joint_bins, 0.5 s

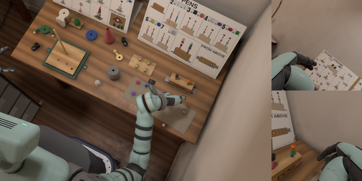R joints 24 19 -3 110 22 -117 128, 536 -332 109, 48 8 -87, 25 -97 5, 46, tips 13 -1 103, 13 78 103, 5 36 62. L joints -35 32 13 137 53 -3 72, 350 329 210, 72 -69 -1, -69 -72 -9, 81, tips 13 10 103, 18 -89 104, 3 -89 105. Torso joints 247. Base. Camera 141 -353 1368, 26 13 -96, 44 -90 -1

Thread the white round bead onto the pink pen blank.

123 141 111 133 142 104 90 58 129 140 121 129 116 121 128 128 128 128 128 128 128 128 128 128 255 128 128 128 128 128 128 128 128 128 128 128 128 128
